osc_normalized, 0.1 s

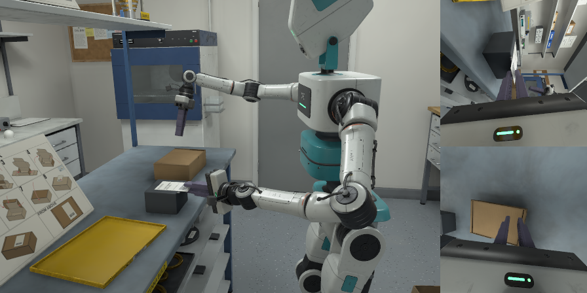R 628 -354 1031, 19 22 -96, -22 -94 -26, 22. L 540 121 956, 72 -68 -15, 17 -4 98, 10. Base. Camera 411 1243 1400, 2 -96 -26, -100 -1 -3

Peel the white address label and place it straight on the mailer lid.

[0.000, 0.000, 0.000, 0.000, 0.000, 0.000, 0.66, 0.000, 0.000, 0.000, 0.000, 0.000, 0.000, 0.89, 0.000, 0.000, 0.000]
